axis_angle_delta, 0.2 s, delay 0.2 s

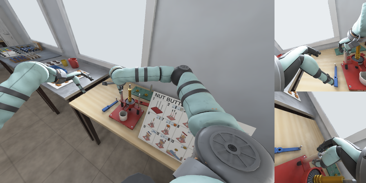R 576 -247 1014, 1 -1 -100, 84 -54 1, 30, tips 13 18 104, 20 61 105, 6 61 105. L 603 -67 1108, -17 -48 -86, -79 59 -17, 81, tips 13 9 103, 20 -87 105, 5 -88 106. Base. Head -34 34. Camera 118 -50 1411, 63 -46 -63, -55 -83 5

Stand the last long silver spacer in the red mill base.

right position: 0.3 -4.9 4.3; gripper: 3.0; thumb: 0.0 0.1 0.0; index: 0.0 0.0 0.0; middle: 0.0 0.0 0.0
left position: 0.0 0.1 0.0; thumb: 0.0 0.1 0.0; index: 0.0 -0.2 0.0; middle: 0.0 -0.1 0.0
base: 0.0 0.0 0.0
